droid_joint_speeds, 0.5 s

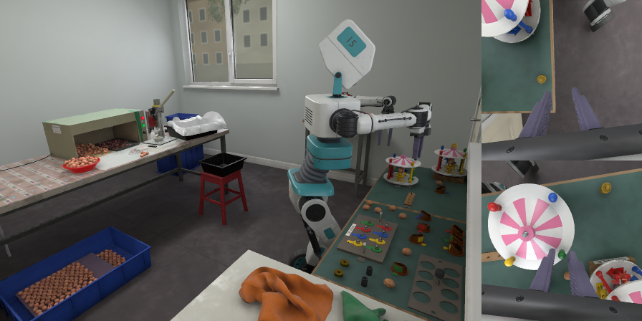R joints 92 -4 -92 54 -88 89 -69, 534 42 907, 0 0 -100, 79 61 0, 26. L joints 88 54 -85 102 -90 93 -70, 462 271 915, 0 0 -100, -88 47 0, 40. Torso joints 336. Base. Camera -392 -1486 1448, -2 95 -33, 100 0 -4

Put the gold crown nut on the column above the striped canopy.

[0.13, 0.57, 0.08, 0.73, 0.08, 0.12, 0.17, 0.80, -0.14, -0.28, -0.08, -0.32, -0.13, -0.16, 1.43, 0.69, 0.006, 0.000, 0.000, 0.000]
